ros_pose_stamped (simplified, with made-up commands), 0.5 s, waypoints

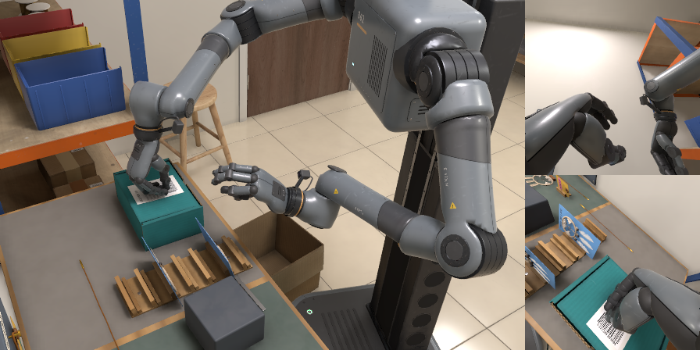R 578 -34 894, -43 -12 -89, 78 45 -44, 0, tips 15 39 122, 24 50 123, 6 48 123, -13 50 120. L 451 86 985, 91 -36 -21, -33 -32 -89, 40, tips 17 -19 124, 26 -75 125, 6 -75 124, -13 -40 66. Base. Camera 567 981 1677, -17 -78 -60, -98 20 3
right_pose: {position: {x: 0.5783, y: -0.0345, z: 0.8942}, orientation: {x: -0.497, y: -0.837, z: 0.168, w: 0.159}}
right_gripper: {position: 0.0000}
right_thumb: {thumb_x: 0.0149, thumb_y: 0.0390, thumb_z: 0.1220}
right_index: {index_x: 0.0237, index_y: 0.0497, index_z: 0.1233}
right_middle: {middle_x: 0.0056, middle_y: 0.0481, middle_z: 0.1229}
right_ring: {ring_x: -0.0128, ring_y: 0.0500, ring_z: 0.1204}
left_pose: {position: {x: 0.4511, y: 0.0865, z: 0.9851}, orientation: {x: -0.564, y: 0.534, z: -0.586, w: 0.231}}
left_gripper: {position: 0.0399}
left_thumb: {thumb_x: 0.0170, thumb_y: -0.0187, thumb_z: 0.1238}
left_index: {index_x: 0.0261, index_y: -0.0749, index_z: 0.1245}
left_middle: {middle_x: 0.0056, middle_y: -0.0753, middle_z: 0.1243}
left_ring: {ring_x: -0.0131, ring_y: -0.0401, ring_z: 0.0663}
base: {forward: 0.0000, left: 0.0000, turn_left: 0.000}

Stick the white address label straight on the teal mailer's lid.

right_pose: {position: {x: 0.6272, y: -0.0211, z: 0.9094}, orientation: {x: -0.508, y: -0.846, z: 0.106, w: 0.124}}
right_thumb: {thumb_x: 0.0146, thumb_y: 0.0418, thumb_z: 0.1212}
right_index: {index_x: 0.0239, index_y: 0.0522, index_z: 0.1239}
right_middle: {middle_x: 0.0056, middle_y: 0.0532, middle_z: 0.1257}
right_ring: {ring_x: -0.0127, ring_y: 0.0512, ring_z: 0.1209}
left_pose: {position: {x: 0.4529, y: 0.0862, z: 0.9841}, orientation: {x: -0.565, y: 0.534, z: -0.585, w: 0.231}}
left_gripper: {position: 0.0403}
left_thumb: {thumb_x: 0.0171, thumb_y: -0.0184, thumb_z: 0.1229}
left_index: {index_x: 0.0259, index_y: -0.0754, index_z: 0.1245}
left_middle: {middle_x: 0.0056, middle_y: -0.0754, middle_z: 0.1243}
left_ring: {ring_x: -0.0131, ring_y: -0.0402, ring_z: 0.0664}
base: {forward: 0.0002, left: 0.0000, turn_left: 0.001}
